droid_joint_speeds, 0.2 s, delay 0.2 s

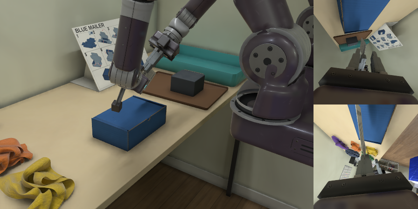R joints 2 19 63 57 -112 -50 21, 527 -44 232, 22 71 -67, -90 -11 -41, 0. L joints 5 30 44 94 -68 -58 -18, 503 49 219, 49 -75 -44, 85 28 45, 33. Torso joints 865. Base. Camera -90 764 586, 52 -74 -43, -81 -59 4

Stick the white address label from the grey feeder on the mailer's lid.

[-0.01, 0.01, -0.01, 0.00, 0.00, 0.00, 0.02, 1.00, 0.01, 0.00, 0.00, 0.00, -0.01, 0.00, 0.00, 0.65, 0.000, 0.000, 0.000, 0.00]
